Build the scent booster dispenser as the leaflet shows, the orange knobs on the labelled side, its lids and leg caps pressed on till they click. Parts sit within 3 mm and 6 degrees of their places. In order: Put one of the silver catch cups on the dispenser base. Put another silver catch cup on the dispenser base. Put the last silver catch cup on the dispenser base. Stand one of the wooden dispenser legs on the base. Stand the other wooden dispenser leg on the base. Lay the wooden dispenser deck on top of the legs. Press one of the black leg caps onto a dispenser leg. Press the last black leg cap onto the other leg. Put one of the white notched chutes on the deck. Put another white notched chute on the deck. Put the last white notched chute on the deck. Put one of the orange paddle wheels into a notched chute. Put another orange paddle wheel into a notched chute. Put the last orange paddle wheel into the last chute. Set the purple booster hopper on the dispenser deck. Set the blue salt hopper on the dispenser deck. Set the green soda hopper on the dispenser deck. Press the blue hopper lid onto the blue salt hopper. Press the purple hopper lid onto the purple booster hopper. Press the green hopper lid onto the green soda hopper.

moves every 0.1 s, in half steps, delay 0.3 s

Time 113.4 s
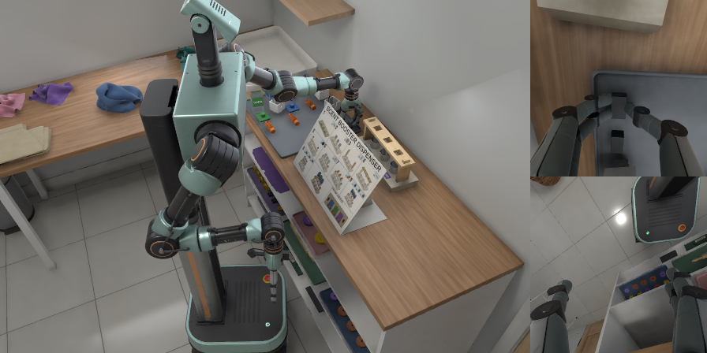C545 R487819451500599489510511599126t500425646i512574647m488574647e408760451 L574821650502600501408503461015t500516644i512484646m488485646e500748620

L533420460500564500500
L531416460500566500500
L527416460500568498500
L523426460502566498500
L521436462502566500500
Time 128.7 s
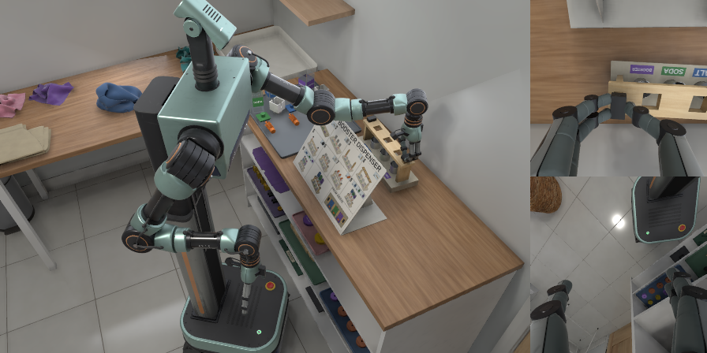C545 R469819440498599489531511595126t500425646i512574647m488574647e391760457 L612789559502600498469503595014t500515645i512484646m488484646e532738570

L498508501
L498508501
L498506501
hold
hold
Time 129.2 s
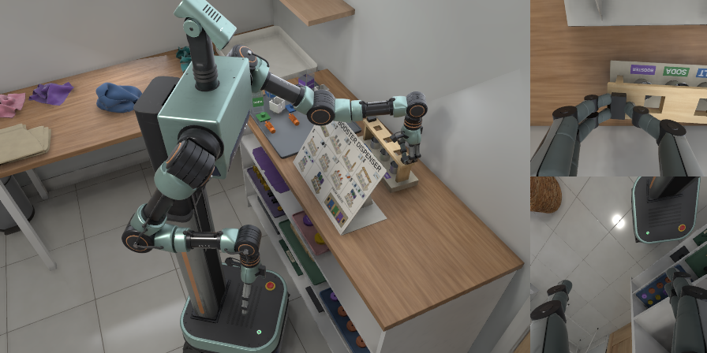C545 R469819440498599489531511595126t500425646i512574647m488574647e391760457 L612792560502600498469503595014t500515645i512484646m488484646e532738570

L498504501
L498508501
L498512501
L498516501
L496520501
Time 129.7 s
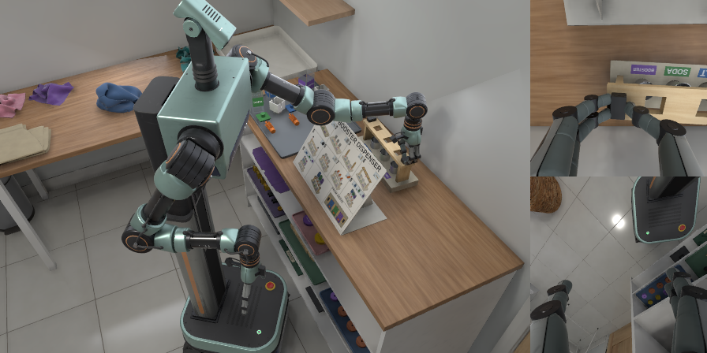C545 R469819440498599489531511595126t500425646i512574647m488574647e391760457 L612793559503600497469503595014t500515645i512484646m488484646e532738570

L497524503
L497526503
Lt500475487i500520492m500519492
hold
hold
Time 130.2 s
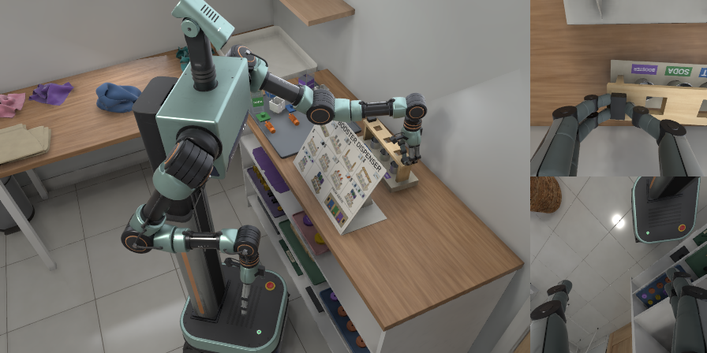C545 R468819440498599489531511595126t500425646i512574647m488574647e391760457 L612793559503600498469503595014t500515645i512484646m488484646e532738570

L498512501500500500500
L498502501t500481491i500516494m500515494
L498498501t500493498i500506499m500505499
L496496501t500501500i500499500m500499500
Lt500502500i500498500m500498500
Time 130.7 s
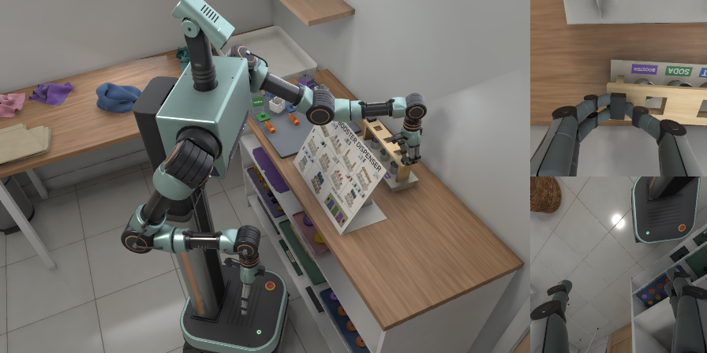C545 R469819440498599489531511595126t500425646i512574647m488574647e391760457 L612793559504600498468503595014t500515644i512483646m488483646e532739570

Lt500503500i500497500m500497500
Lt500503500i500497500m500497500
Li500497500m500497500
Lm500499500
L498494501t500502500m500499500
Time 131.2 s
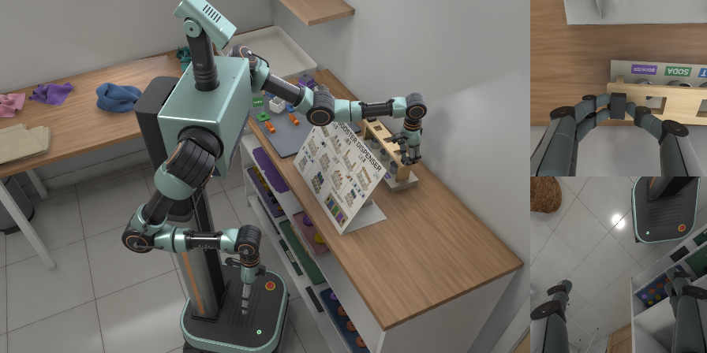C545 R469819440498599489531511595126t500425646i512574647m488574647e391760457 L612793559503600498468503595021t500518645i512481646m488481646e531739570

L497478505t500503500
L494464516500498500500i500499500
L484466551496494501500m500499500
L473480585494492502500t500505500i500496500m500496500
L468490613494490502500t500513500i500488500m500487500
L467492624496488499500t500518500i500482500m500482500
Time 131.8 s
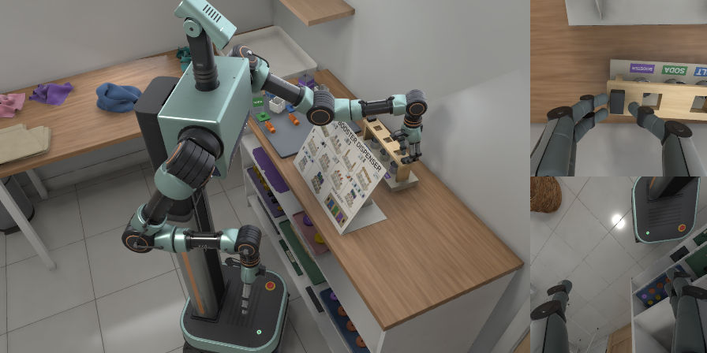C545 R469819440498599489531511595126t500425646i512574647m488574647e391760457 L612789561503600498468503595027t500522645i512478647m488478646e531739571

L466488627495488497500i500485500
L463482617497492497500
L461476609499494498500
L462474597499496498500
L468474576
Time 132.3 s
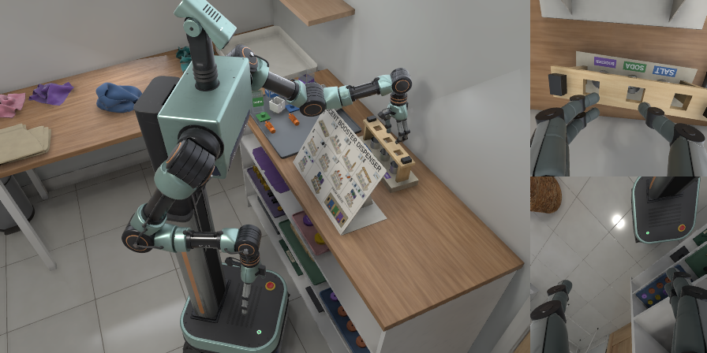C545 R469819440498599489531511595126t500425646i512574647m488574647e391760457 L604786589504600493459508591058t500538645i512463647m488463646e524745593

L475478549500498500500
L486488525
hold
hold
L497496497
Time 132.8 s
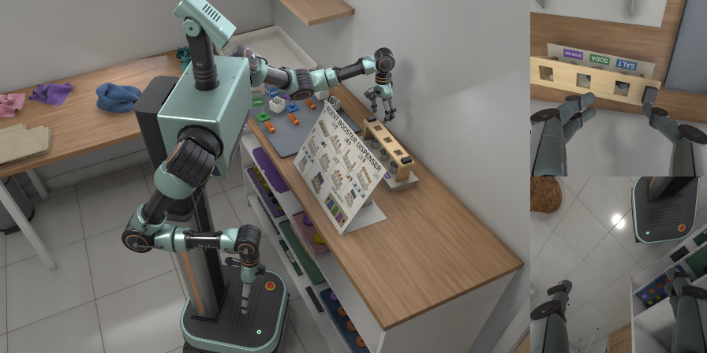C545 R469819440498599489531511595126t500425646i512574647m488574647e391760457 L596780612506600493456509589064t500541645i512460647m488460646e515742614

hold
B500500501
B498499509
B494497523
B489495539
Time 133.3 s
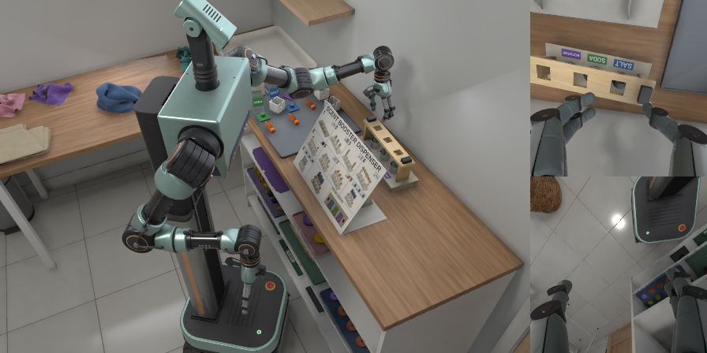C545 R469819440498599489531511595126t500425646i512574647m488574647e391760457 L595779613506600493456509589064t500541645i512460647m488460646e515742614

B485493553
B483492563
B482491569
B482491570
B482491568
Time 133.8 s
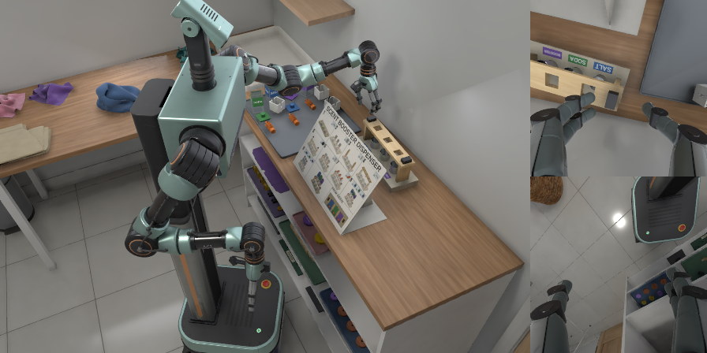C545 R473819443499599489521511597126t500425646i512574647m488574647e393759452 L581780628506600494447509584064t500541645i512460647m488460646e500742621

B485492559
B488494548
B491496534
B495498517
hold
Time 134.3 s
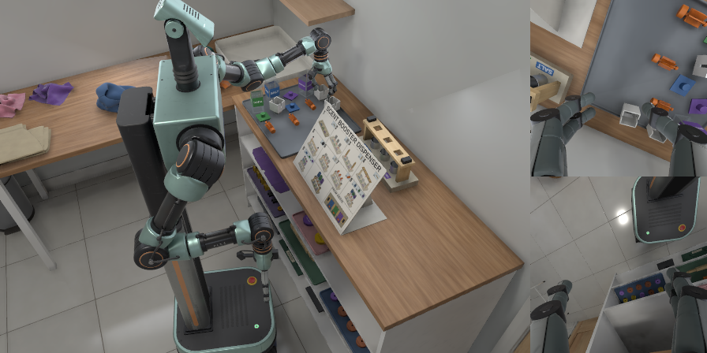C545 R480819452502599489496511599126t500425646i512574647m488574647e402760441 L540779658508600496428509569064t500541645i512460647m488460646e464742631

hold
hold
L498498498
hold
hold
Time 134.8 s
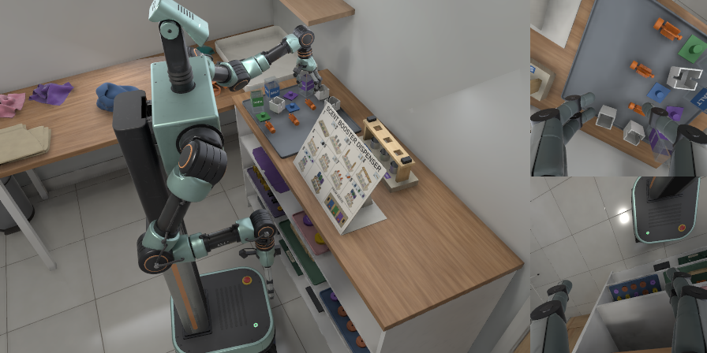C545 R482819454503599489490511599126t500425646i512574647m488574647e404760439 L528779663508600496424509564064t500541645i512460647m488460646e454742632

hold
hold
L485504508
L467512522500500502500
L443520537
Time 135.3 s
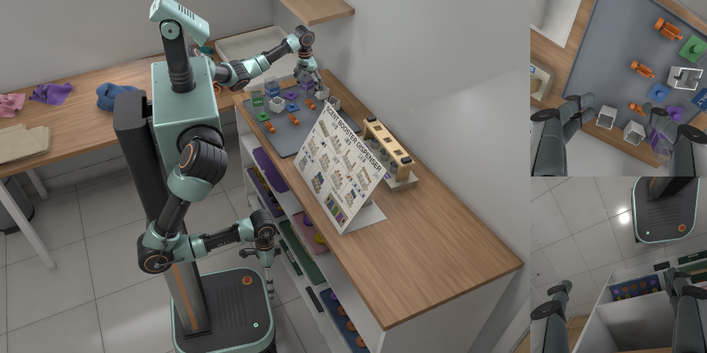C545 R482819454503599489490511599126t500425646i512574647m488574647e404760439 L528779663508600496424509564064t500541645i512460647m488460646e454742632

L427524547502500502500
L414524553503502504500
L406526556503502506500
L406536552501504506500
L415548545501504504500
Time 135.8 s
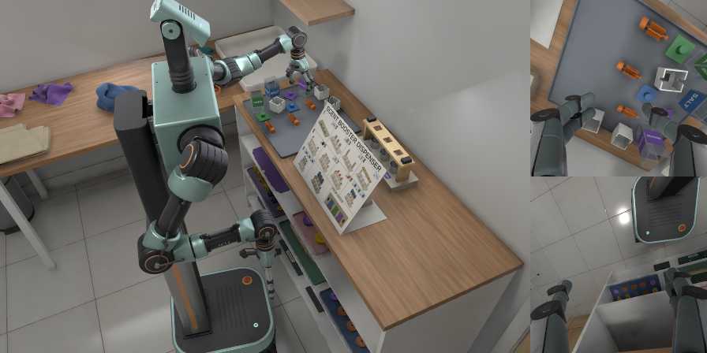C545 R482819454503599489490511599126t500425646i512574647m488574647e404760439 L518784670507600497424507564064t500541645i512460647m488460646e444740638

L438552530501504504500
L462550515
L481540504502502502500
L494528499
L498512498
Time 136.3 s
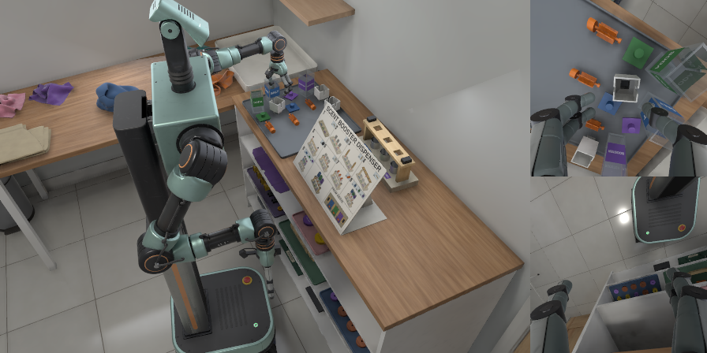C545 R482819454503599489490511599126t500425646i512574647m488574647e404760439 L496795683502600498426502567064t500541645i512460647m488460646e426734645

hold
hold
hold
L498508498
L500520498
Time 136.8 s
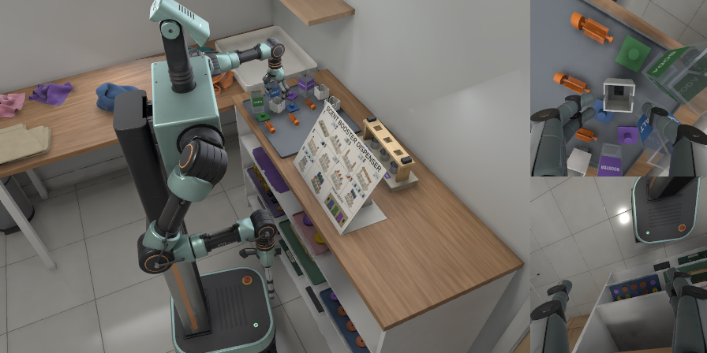C545 R482819454503599489490511599126t500425646i512574647m488574647e404760439 L494802684501600499426501567064t500541645i512460647m488460646e426736643

L500528498
L498530498
L498526498
L501522496t500496500i500504500m500504500
L500514498t500488500i500512500m500512500
L498510498i500512500
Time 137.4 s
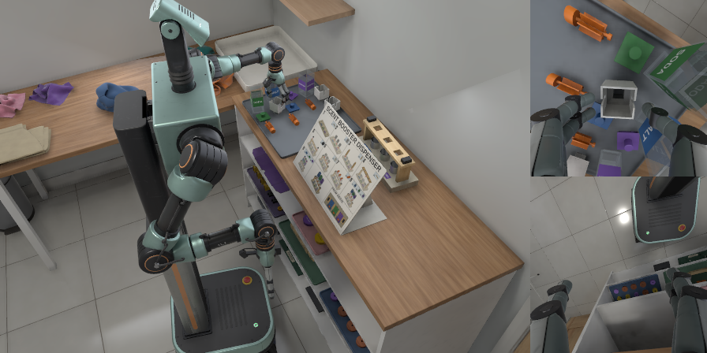C545 R482819454503599489490511599126t500425646i512574647m488574647e404760439 L494808684501600499426501567064t500541645i512460647m488460646e427739641

L498504498t500488500i500512500m500512500
Lt500498500i500502500m500502500
Lt500491498i500506499m500506499
Lt500484495i500511497m500511497
Lt500482495i500512497m500512497
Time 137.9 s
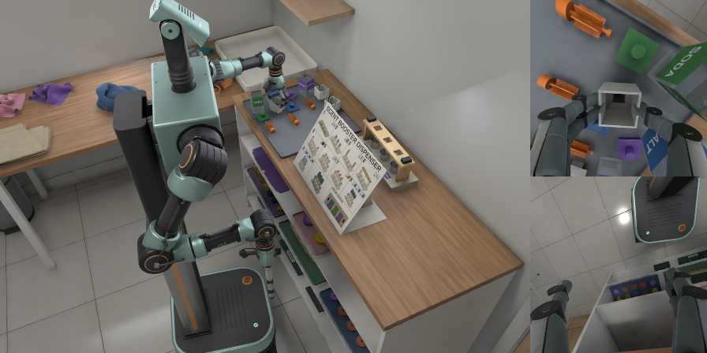C545 R482819454503599489490511599126t500425646i512574647m488574647e404760439 L494812684501600499426501567048t500533646i512468647m488468647e429741640

Lt500481495i500515497m500515497
L498496498
L501476496500498498500
L509452495500492498500
L533438482498474498500
L560438470494454497500
L581456454492442497500
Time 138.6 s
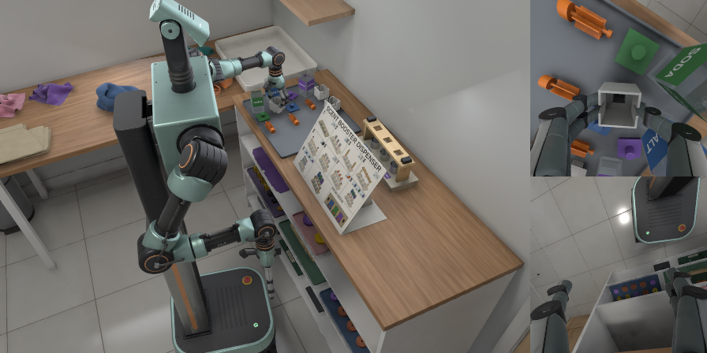C545 R482819454503599489490511599126t500425646i512574647m488574647e404760439 L494810684501600499426502567046t500532645i512469647m488469647e428741640

L592474441490438497500
L598492428490440499500
L601500420492444501500
L600500414494452503500
L599496408493458505500
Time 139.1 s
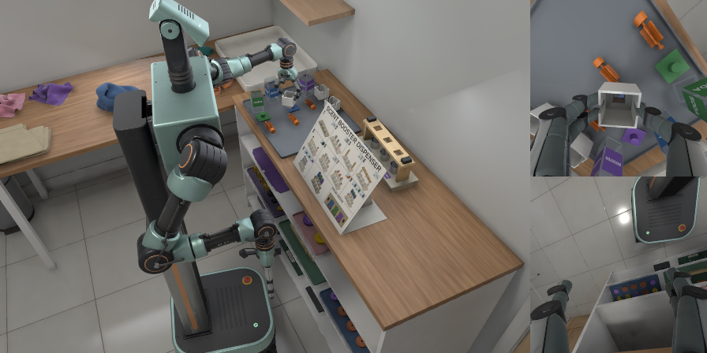C545 R482819454503599489490511599126t500425646i512574647m488574647e404760439 L510798675505600495405506532046t500532645i512469647m488469647e439742638

L596490402495464505500
L592484399497468506500
L586476398499470504500
L582468396501472504500
L576462397503476504500
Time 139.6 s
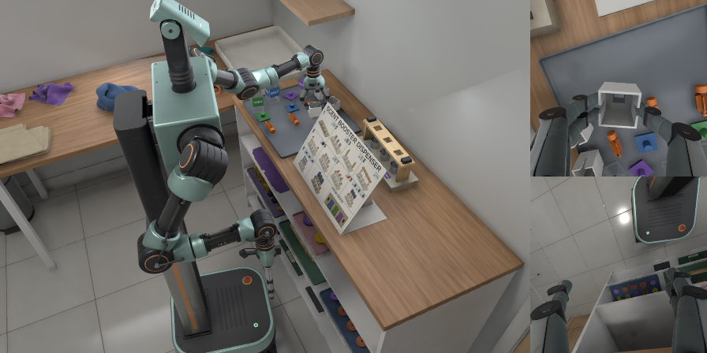C545 R482819454503599489490511599126t500425646i512574647m488574647e404760439 L537798653504599490401503489046t500532645i512469647m488469647e464746622

L575454393503478504500
L568448394506478503500
L562444395506480501500
L553442402508484501500
L544444409508486501500
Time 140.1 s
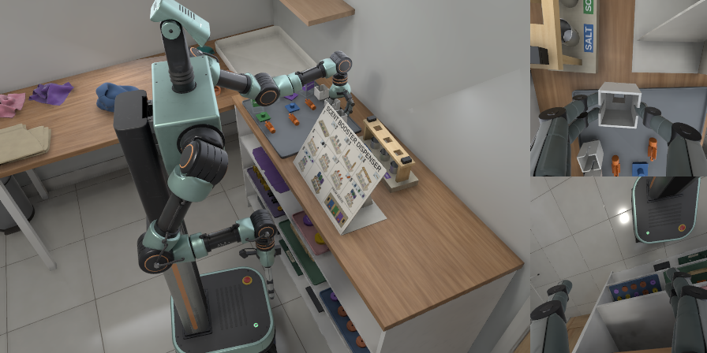C545 R482819454503599489490511599126t500425646i512574647m488574647e404760439 L559790626502600492406499465046t500532645i512469647m488469647e484740604

L532452427508488501500
L521462446506492499500
L508480473502496498500
L501492492
hold
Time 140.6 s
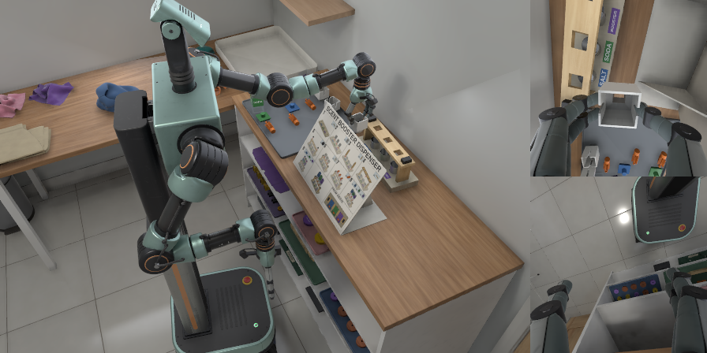C545 R482819454503599489490511599126t500425646i512574647m488574647e404760439 L574776601501600500413501451046t500532645i512469647m488469647e495729587

hold
hold
hold
L496498499
L494498501
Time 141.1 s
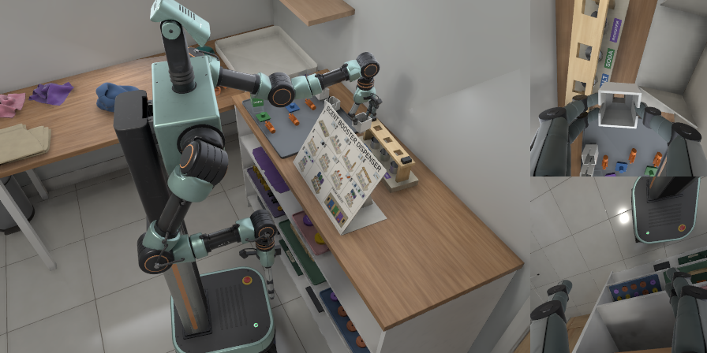C545 R482819454503599489490511599126t500425646i512574647m488574647e404760439 L575774598502600501414502449046t500532645i512469647m488469647e496728585

hold
hold
L498498500
hold
B503501495
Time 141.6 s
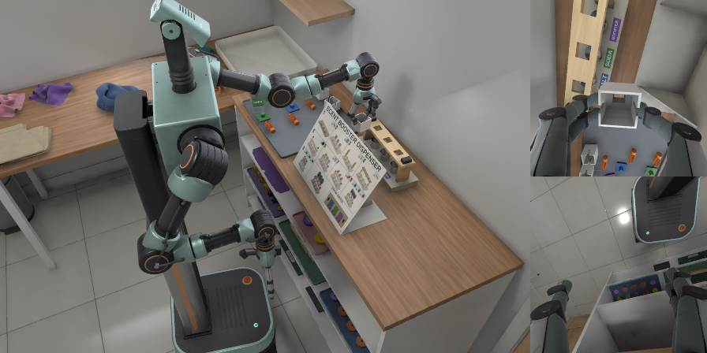C545 R482819454503599489490511599126t500425646i512574647m488574647e404760439 L575774598502600501414502449046t500532645i512469647m488469647e496729585

B513504481
B525507462
B535510448
B538510445
B535509450
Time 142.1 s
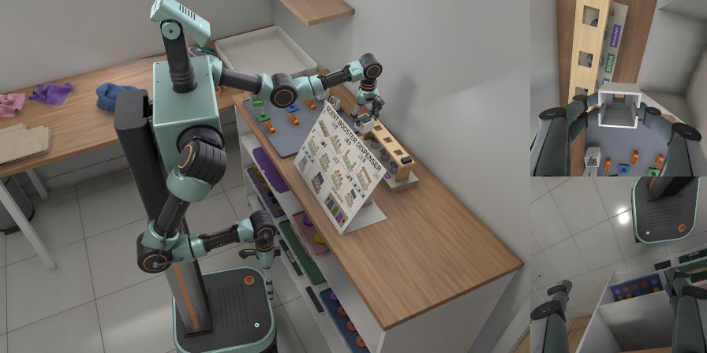C545 R482819453503599489494511599126t500425646i512574647m488574647e404760440 L580773593502600501412502453046t500532645i512469647m488469647e499729584

B525507462
B511503482
hold
hold
hold
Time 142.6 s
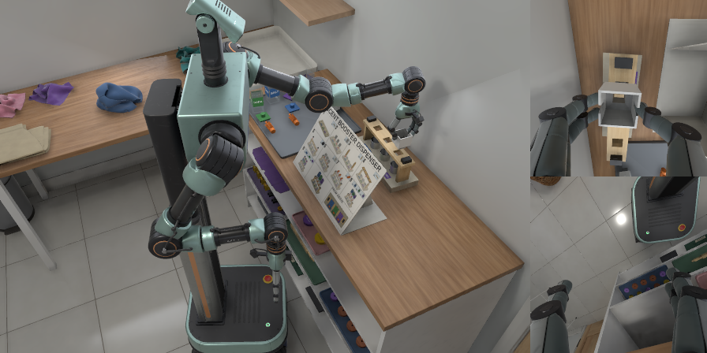C545 R489819451500599489510511599126t500425646i512574647m488574647e408760451 L610775572501600500405501468046t500532645i512469647m488469647e527729576

hold
hold
hold
hold
hold
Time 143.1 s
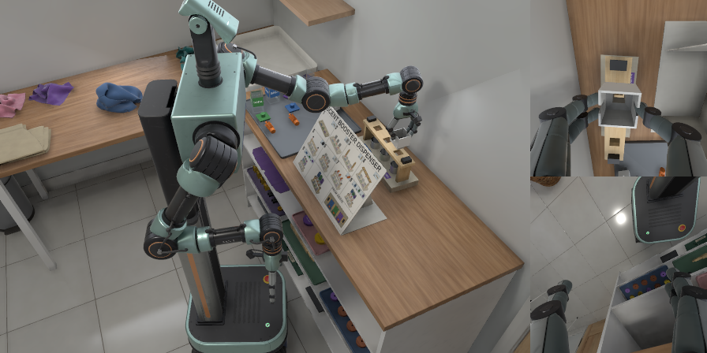C545 R487819450500599489511511599126t500425646i512574647m488574647e407760451 L607774572502600500405502468046t500532645i512469647m488469647e528729575

hold
hold
L500506502
L500514504
L498516504
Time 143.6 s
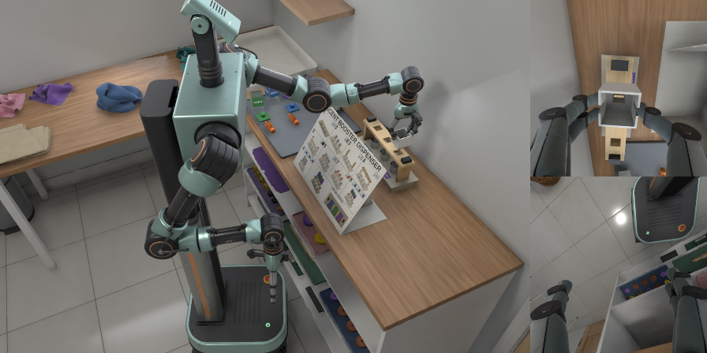C545 R487819450500599489511511599126t500425646i512574647m488574647e408759451 L607774572502600500405502468046t500532645i512469647m488469647e528729575

L496514502500498500500
L496508502
L498502502500500500500
hold
L498496500
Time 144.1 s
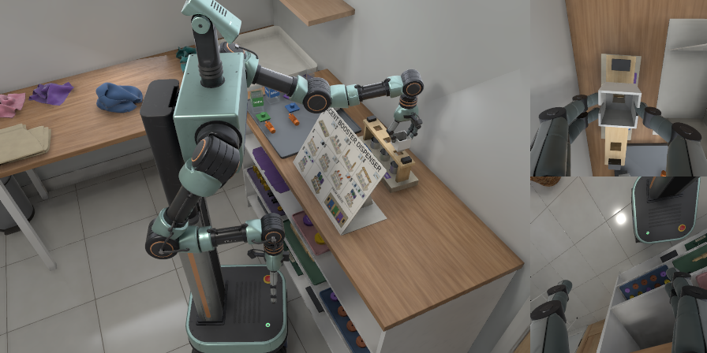C545 R487819450500599489511511599126t500425646i512574647m488574647e408760451 L608778572502600500405502467046t500532645i512469647m488469647e528729576

hold
hold
L498502500
L498506500
L498508500502500498500
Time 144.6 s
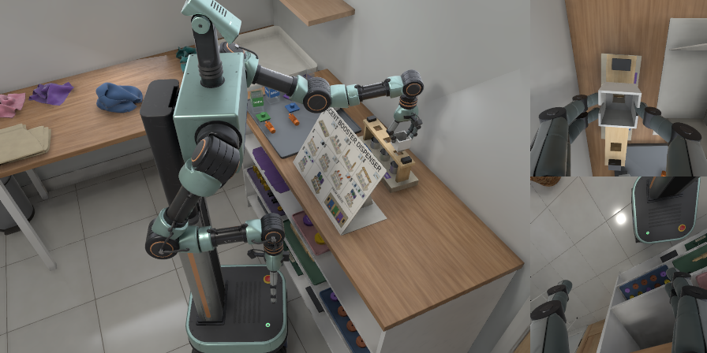C545 R487819450500599489511511599126t500425646i512574647m488574647e408760451 L608778572502600500405501468046t500532645i512469647m488469647e528729576

L496510500
L496510498
L498508500
L498510500
L498510502
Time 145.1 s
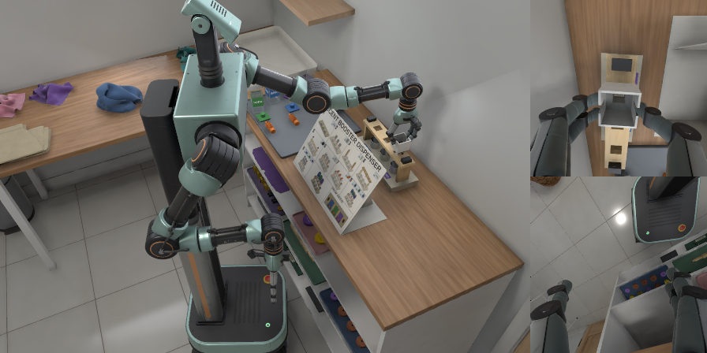C545 R487819450500599489511511599126t500425646i512574647m488574647e408760451 L608780572502600501405503468046t500532645i512469647m488469647e527730576

L496510500
L496508500
L498508500
L498508502
L498508502
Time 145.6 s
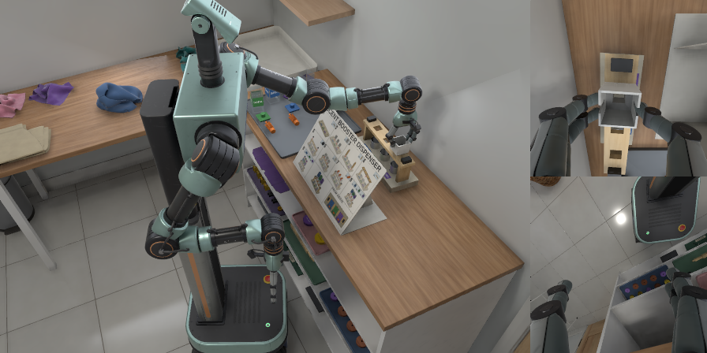C545 R487819450500599489511511599126t500425646i512574647m488574647e408760451 L608784572502600501405502468046t500532645i512469647m488469647e527730576

L496510502
L496508500
L498508500
hold
hold
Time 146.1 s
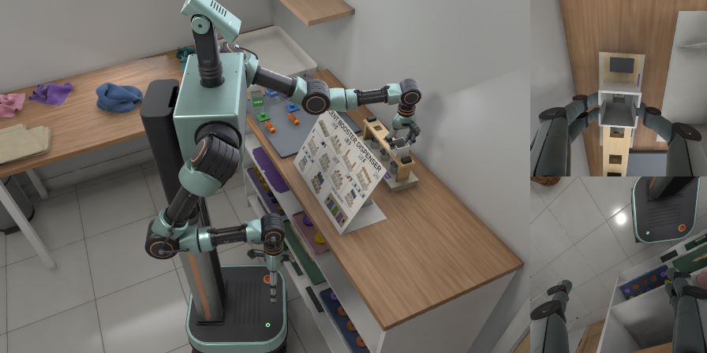C545 R487819450500599489511511599126t500425646i512574647m488574647e408760451 L608787572502600501405502468046t500532645i512469647m488469647e527731576

hold
L498500500t500487497i500511497m500511497
L498498500t500495499i500504499m500504499
Lt500501500i500499500m500499500
Lt500502500i500498500m500498500
L496498500t500503500i500497500m500497500
Lt500504500i500496500m500496500
Lt500505500i500495500m500495500
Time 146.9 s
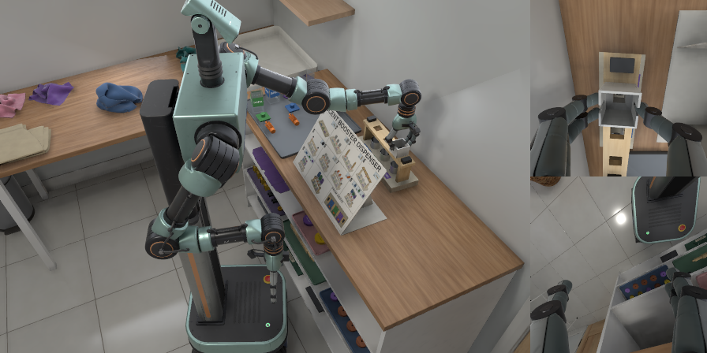C545 R487819450500599489511511599126t500425646i512574647m488574647e408760451 L608787572502600501405502468048t500533645i512468647m488468646e527731576

hold
L498492500
L496476500m500499500
L496458504
L490466525500496494500
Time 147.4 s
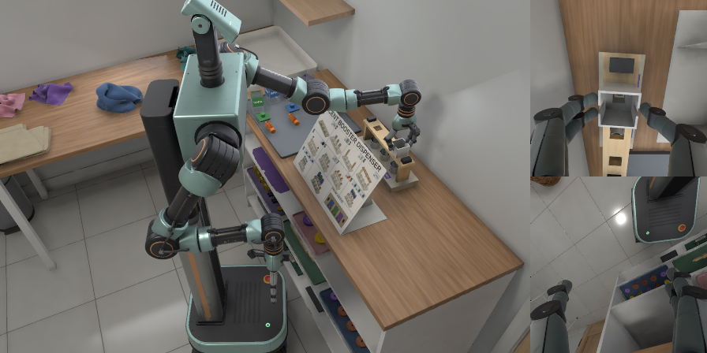C545 R487819450500599489511511599126t500425646i512574647m488574647e408760451 L608787572502600501405502468058t500538645i512463647m488463647e527731576

L484480549497494488500t500502500i500497500m500497500
L469498569497494486500
L460502583499494484500m500498500
L447506594503492486500
L440506601503492490500
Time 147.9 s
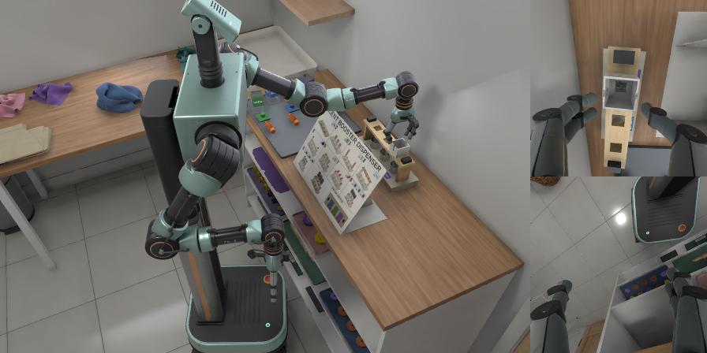C545 R487819450500599489510511599126t500425646i512574647m488574647e408760451 L607781577507600500406506466061t500539645i512462647m488462646e524736579

L438510609504490494500
L440510609504490500500
L444508603504490504500
L449506592504490504500
L458502573504492504500
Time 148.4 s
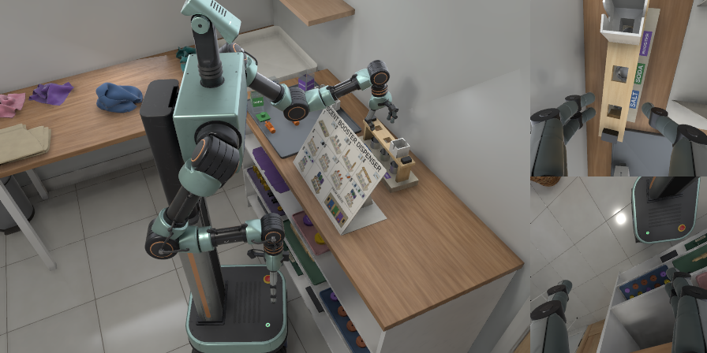C545 R487819450500599489511511599126t500425646i512574647m488574647e408760451 L593782602518598503410518459064t500541645i512460647m488460646e508752597

L470498548
L482496525
hold
L498498498500498500500
hold
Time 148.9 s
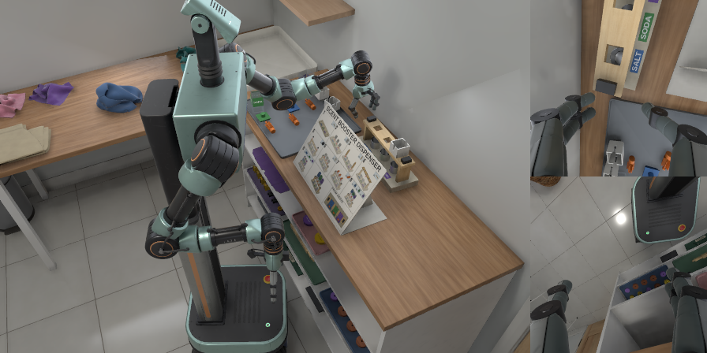C545 R487819450500599489511511599126t500425646i512574647m488574647e408760451 L582784624515599507413517453064t500541645i512460647m488460646e498753615

hold
hold
hold
B498503498
B493511492
B485523484
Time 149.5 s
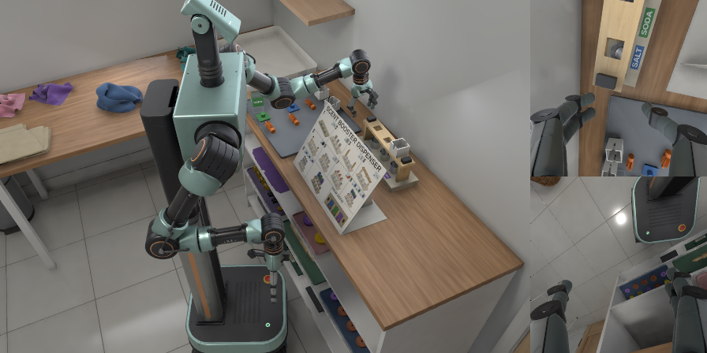C545 R487819450500599489511511599126t500425646i512574647m488574647e408760451 L581784625515599507414517453064t500541645i512460647m488460646e497753616

B478535476
B472545470
B469551466
B467553464
B469550465
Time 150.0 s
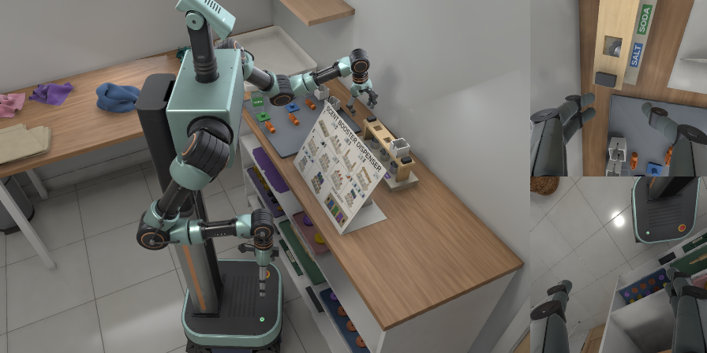C545 R477819458499599489516511598126t500425646i512574647m488574647e399759461 L580784627515599507411517458064t500541645i512460647m488460646e496753622

B471547467
B476539473
B482528481
B490516489
hold
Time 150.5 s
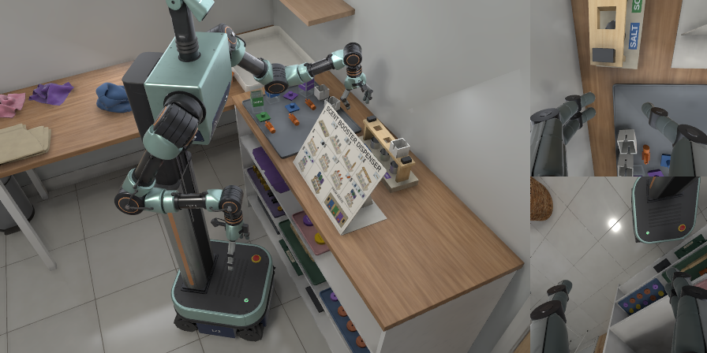C545 R452819484498599489529511595126t500425646i512574647m488574647e374760499 L576784638516599504406517470064t500541645i512460647m488460646e493753644

hold
hold
hold
hold
hold
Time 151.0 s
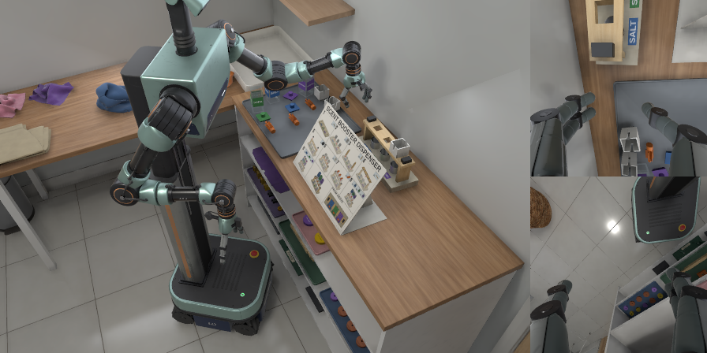C545 R449819487498599489531511595126t500425646i512574647m488574647e371760503 L577784638516599504406517472064t500541645i512460647m488460646e493753647

hold
hold
hold
hold
L487508520501498502500
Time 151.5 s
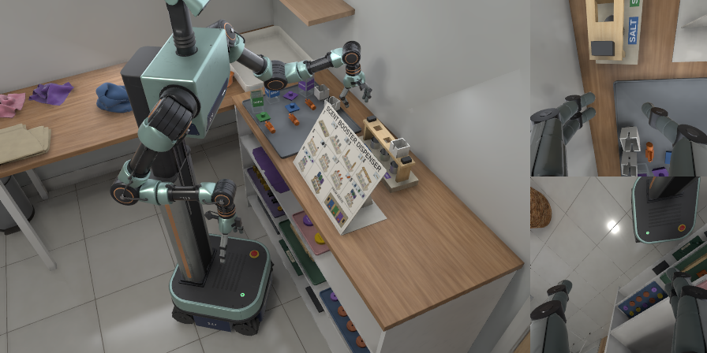C545 R449819487498599489531511595126t500425646i512574647m488574647e371760504 L576784639516599504406517471064t500541645i512460647m488460646e493753647

L476520545504496505500
L462530569504494507500
L451536587507492508500
L442536600510492512500
L436532608510492514500
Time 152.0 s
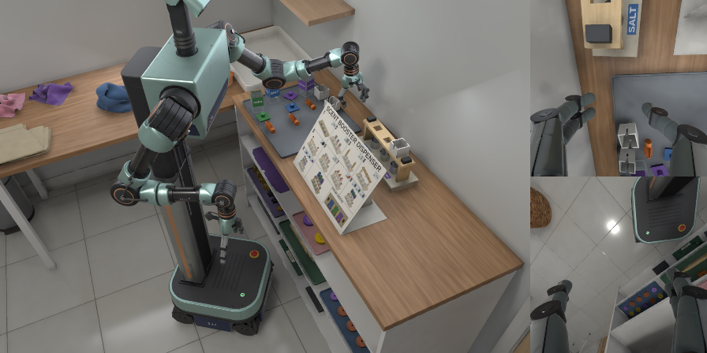C545 R449819487498599489531511595126t500425646i512574647m488574647e371760504 L573787645514599506406515470064t500541645i512460647m488460646e491753650

L433524611510492514500
L432518618510490514500
L442508621512492513500
L454502620514494513500
L473504608512494511500
